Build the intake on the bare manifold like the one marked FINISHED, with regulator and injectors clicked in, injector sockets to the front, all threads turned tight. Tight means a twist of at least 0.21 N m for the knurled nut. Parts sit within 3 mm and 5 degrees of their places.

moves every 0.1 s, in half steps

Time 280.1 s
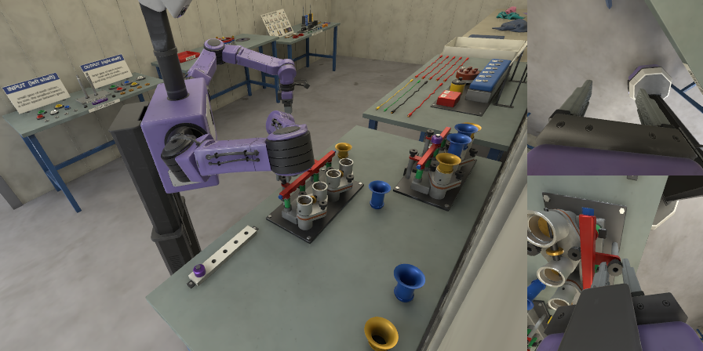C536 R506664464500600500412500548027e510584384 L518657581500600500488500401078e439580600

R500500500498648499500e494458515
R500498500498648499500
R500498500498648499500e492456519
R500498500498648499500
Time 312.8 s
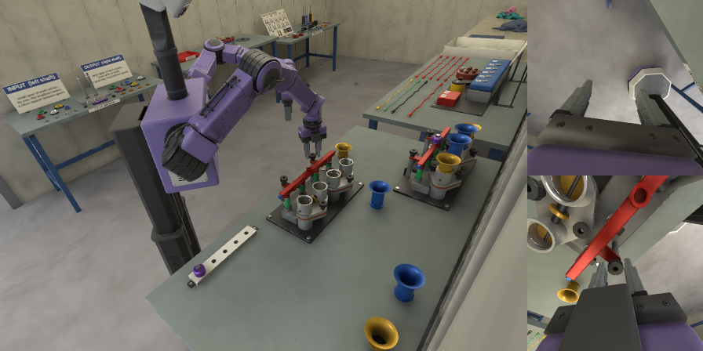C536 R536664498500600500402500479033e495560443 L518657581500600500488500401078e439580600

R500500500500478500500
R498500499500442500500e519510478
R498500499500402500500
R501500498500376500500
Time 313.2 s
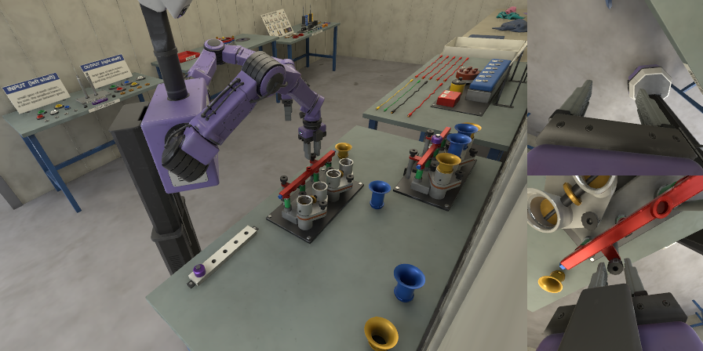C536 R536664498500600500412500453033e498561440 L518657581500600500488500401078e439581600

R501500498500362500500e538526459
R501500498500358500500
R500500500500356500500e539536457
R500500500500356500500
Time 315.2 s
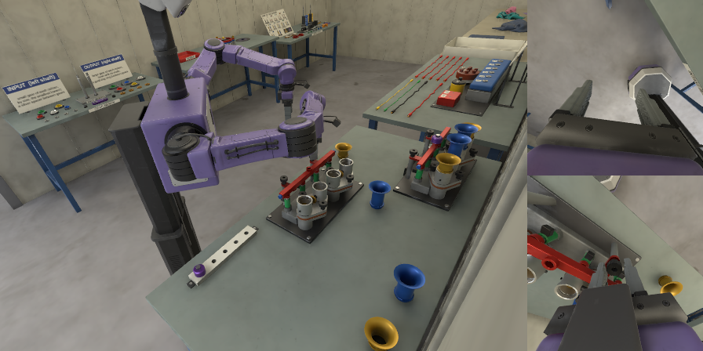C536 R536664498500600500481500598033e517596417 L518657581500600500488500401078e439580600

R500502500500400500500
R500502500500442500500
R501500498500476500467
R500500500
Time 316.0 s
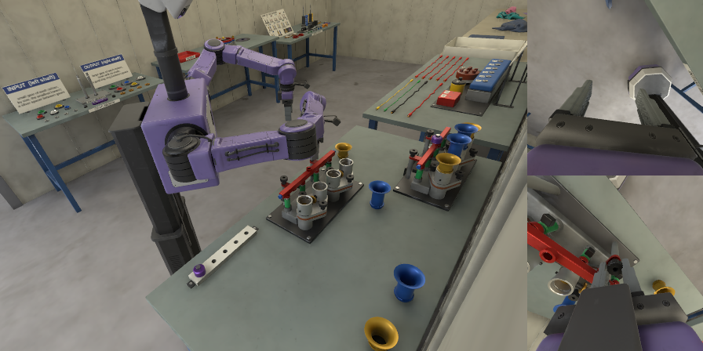C536 R536664498500600500487500599027e517597417 L518657581500600500488500401078e439581600

R496500503500634500500
R496500503500634500500e495462509
R496500503500634500500
R498500504500634500500e493464512
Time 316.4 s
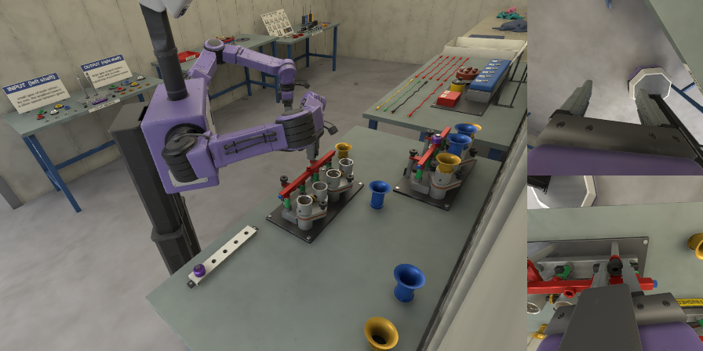C536 R536664497500600500563500578027e516590419 L518657580500600500488500401078e439580600

R498500504500634500500
R498500504500634500500e490462515
R498500504500634500500
R499500506500636500500e486460517
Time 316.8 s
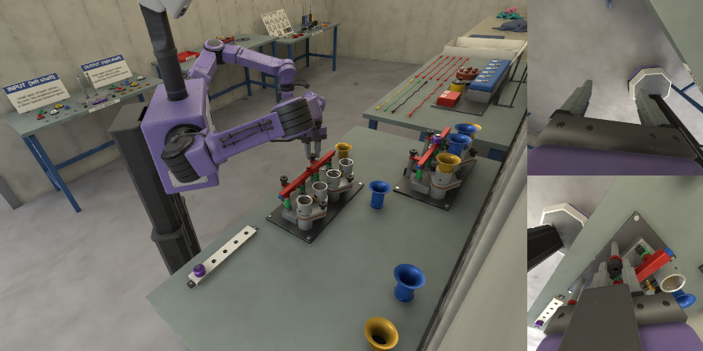C536 R536664497500600500600500509027e514583421 L518657580500600500488500401078e439581600

R500500504500628500500
R500500504500616500500
R500500504500604500500e486468517
R502500505500600500500
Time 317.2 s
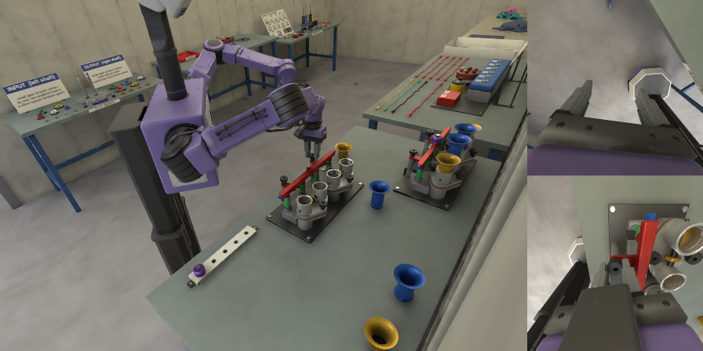C536 R536664497500600500586500449027e512576424 L518657580500600500488500401078e439580600

R502498505500598500500
R502498505501596498500e484472521
R502498505501596498500
R503498504501596498500
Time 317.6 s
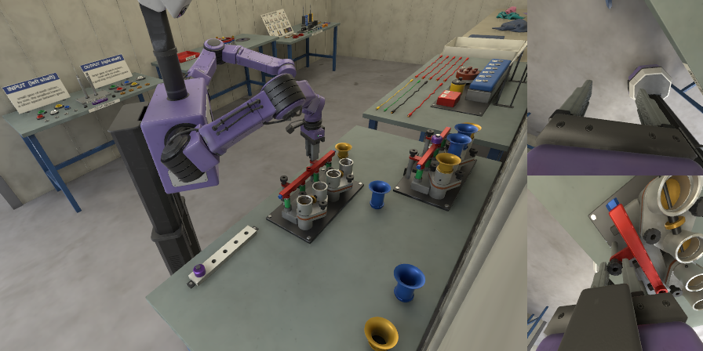C536 R535664498499600500537500407027e509572428 L518657580500600500488500401078e439580600

R503498504500598500500e480474524
R503498504500598500500
R503498504500596500500
R503498504499596497500e476476528
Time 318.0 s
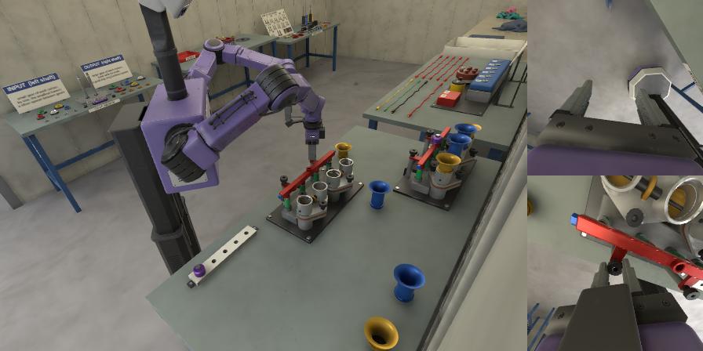C536 R535664498499600500487500401027e506567432 L518657581500600500488500401078e439580600

R504498502499596497500
R502498501498598499500
R502498501500598500500
R501498503500596500500
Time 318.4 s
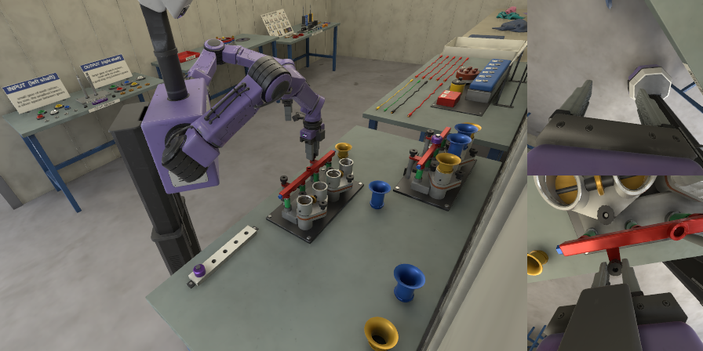C536 R536664498499600500429500430025e501563437 L518657581500600500488500401078e439581600

R501498503500596500500e476484528
R501498503500596500500
R500500500500484500500
hold
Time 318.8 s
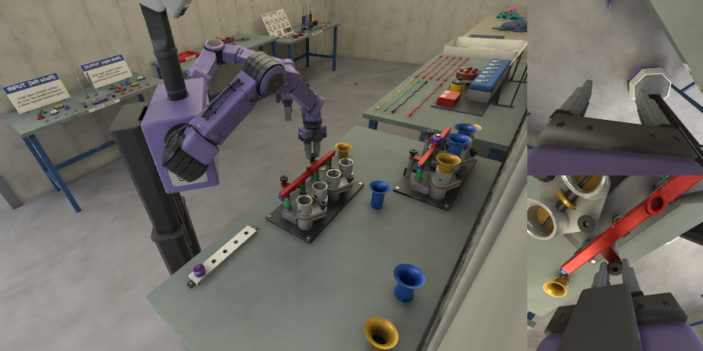C536 R536664498499600500408499461025e498561441 L518657581500600500488500401078e439580600

hold
hold
hold
R501500498500496500510
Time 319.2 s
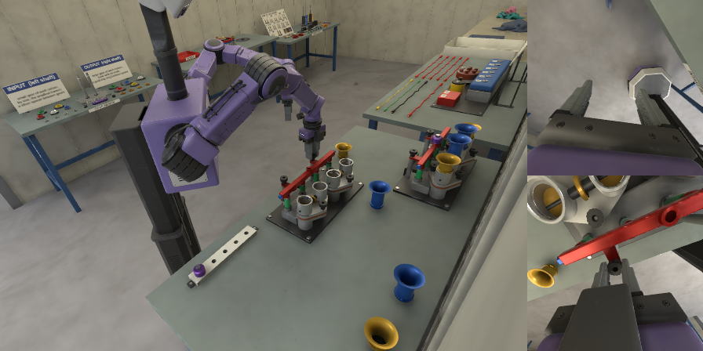C536 R536664498499600500419500441025e499562439 L518657581500600500488500401078e439580600

R501500498500498500508
hold
hold
R500496500
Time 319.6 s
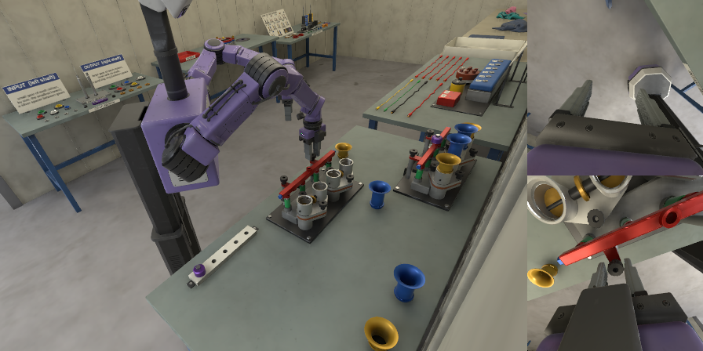C536 R536664498500600500420500441033e499562439 L518657581500600500488500401078e439580600

R498478499
R500462496
R503452474
R507452445
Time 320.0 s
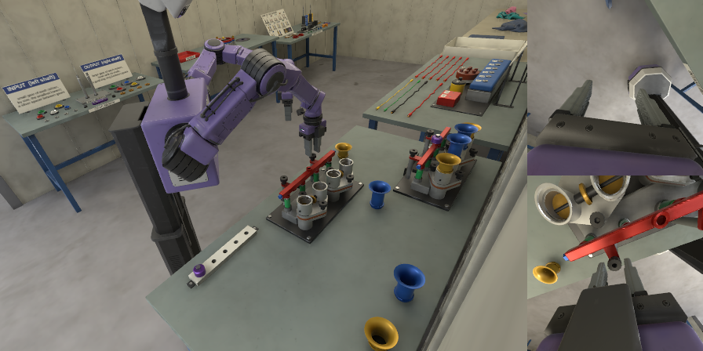C536 R536659497500600500420500440033e498559437 L518657581500600500488500401078e439580600

R513462405500498500500e497458421
R519476372e499460402
R522490350e498468390
R522498341e494474390
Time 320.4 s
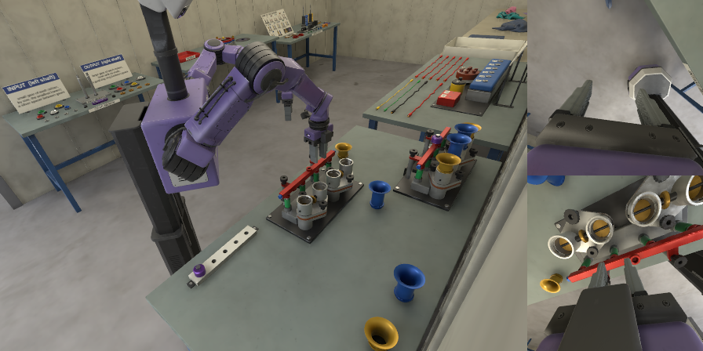C536 R539654478500600500420500440033e497552422 L518657581500600500488500401078e439581600

R522506341e493482391
R522510341497498501500e490490392
R522516341e488498396
R522518341498498499540e486504397
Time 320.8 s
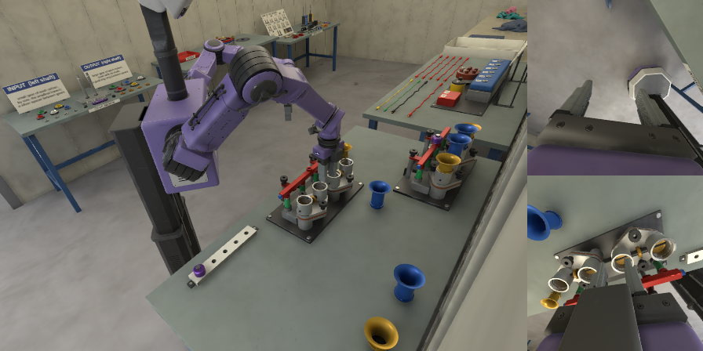C536 R543656447500600500421500439036e495549402 L518657581500600500488500401078e439581600

R523520340500498500540e482510399
R523522340500498500539e481516401
R523524340e478522406
R522524341e478528411
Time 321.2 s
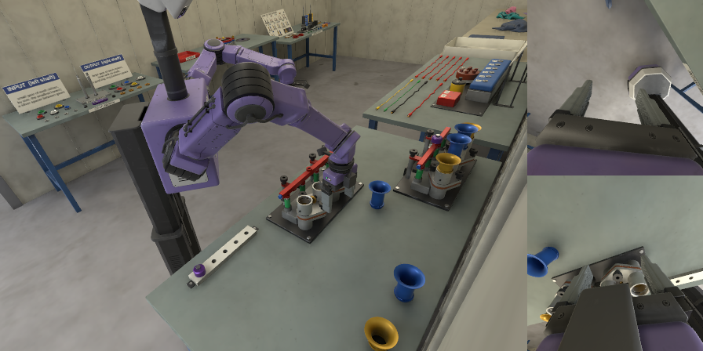C536 R547659419500600501421501438090e492552385 L518657581500600500488500401078e439581600

R522526341e476534414
R522528341e476538419
R521530339497498501500e477544424
R523530340e478546431
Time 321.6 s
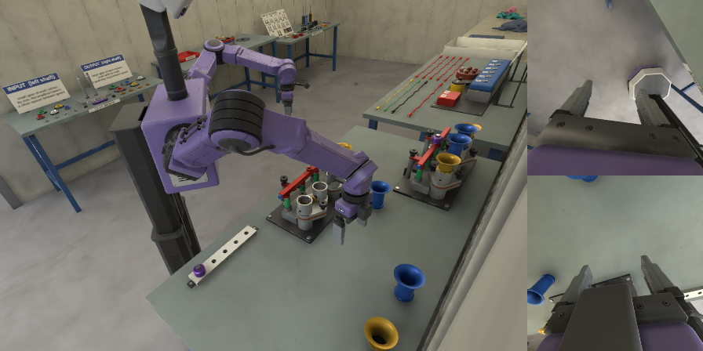C536 R550664392500600501422500438090e488558370 L518657581500600500488500401078e439581600

R523530340e480550437
R524532342e481554442
R522534341496500498500e486558449
R522538341e492562457
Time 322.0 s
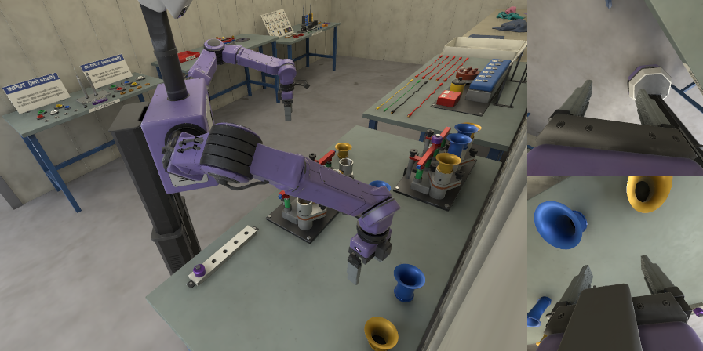C536 R554669369500600501422500437090e484568359 L518657581500600500488500401078e439581600

R522540341498498499500e498566465
R520540349e508570473
R519540374e515562485
R514536403e517552493
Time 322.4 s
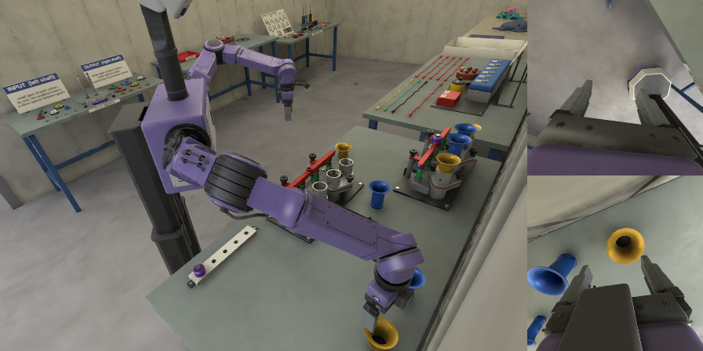C536 R557676343500600501423500436090e485580353 L518657580500600500488500401078e439581600

R509524441496500498500
hold
hold
hold
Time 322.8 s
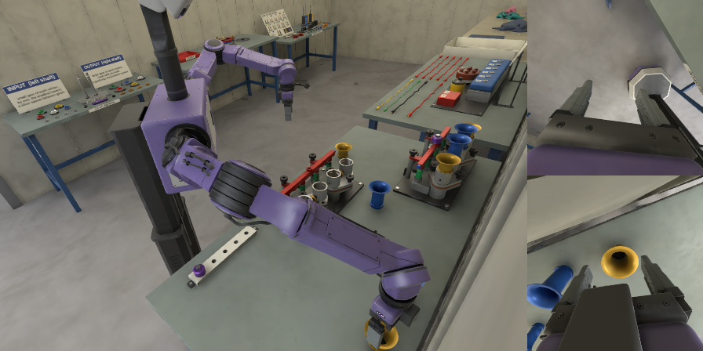C536 R558679336500600500423500436090e486584353 L518657581500600500488500401078e439581600

hold
R491514500500502500500
R483528498
R480540498499502502500
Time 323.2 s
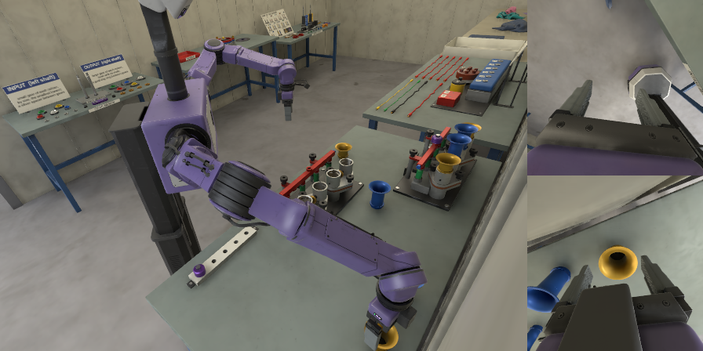C536 R557681336500600500422500437090e486584353 L518657581500600500488500401078e439581600

R489540499
R496530498
R500520500
hold
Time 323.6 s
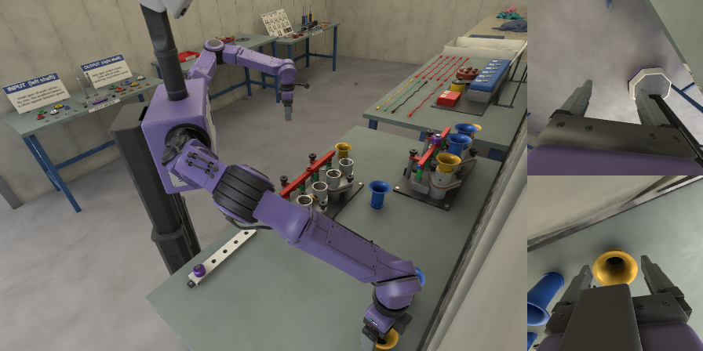C536 R555687336499600499422499437090e487586353 L518657581500600500488500401078e439581600

hold
hold
R500500500500500500470
hold
hold
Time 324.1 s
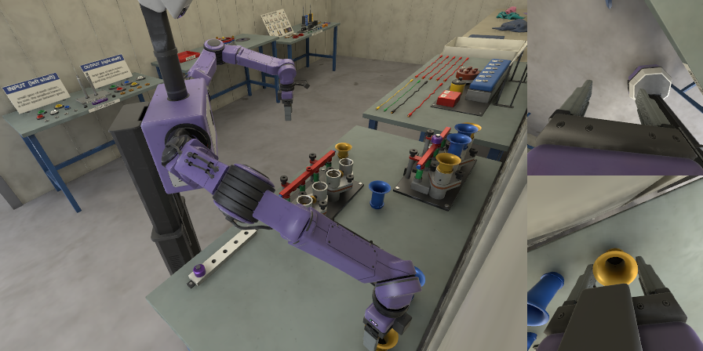C536 R555687336500600499422499437073e487586353 L518657581500600500488500401078e439581600

hold
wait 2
R500488500
R500474504
R502448526
